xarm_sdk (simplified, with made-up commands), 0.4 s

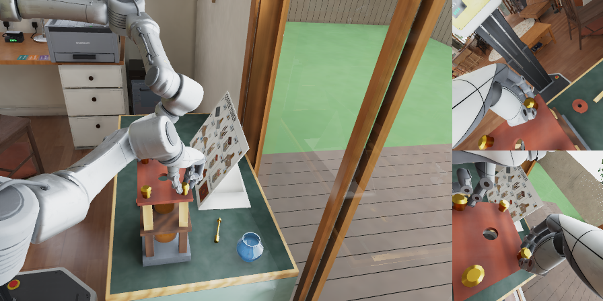R 606 -181 286, 0 0 -100, 76 65 0, 18, tips 16 32 134, 26 67 135, 7 67 135, -11 47 60. L 510 -37 286, 0 -1 -100, 99 -13 0, 18, tips 16 -32 134, 26 -67 135, 6 -67 135, -11 -46 60. Base. Camera 517 -844 866, 23 79 -57, 97 -22 9
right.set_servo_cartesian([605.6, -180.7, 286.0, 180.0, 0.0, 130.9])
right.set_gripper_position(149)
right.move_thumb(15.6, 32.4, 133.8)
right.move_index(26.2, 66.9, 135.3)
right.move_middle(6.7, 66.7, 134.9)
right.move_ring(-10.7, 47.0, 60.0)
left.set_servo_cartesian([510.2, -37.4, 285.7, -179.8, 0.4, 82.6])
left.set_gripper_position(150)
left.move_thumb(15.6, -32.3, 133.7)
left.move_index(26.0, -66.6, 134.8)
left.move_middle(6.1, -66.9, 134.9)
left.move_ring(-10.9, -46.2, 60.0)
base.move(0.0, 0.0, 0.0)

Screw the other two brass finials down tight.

right.set_servo_cartesian([606.0, -179.9, 284.1, 179.7, 0.2, 125.7])
right.set_gripper_position(29)
right.move_thumb(16.6, 56.4, 125.8)
right.move_index(23.7, 54.3, 131.1)
right.move_middle(6.2, 55.1, 129.9)
right.move_ring(-10.7, 46.4, 60.1)
left.set_servo_cartesian([510.9, -36.3, 284.7, -179.8, 0.2, 77.9])
left.set_gripper_position(29)
left.move_thumb(15.6, -56.2, 125.7)
left.move_index(23.8, -56.8, 131.9)
left.move_middle(5.8, -55.1, 130.4)
left.move_ring(-10.9, -46.1, 60.3)
base.move(-0.1, 0.0, 0.0)
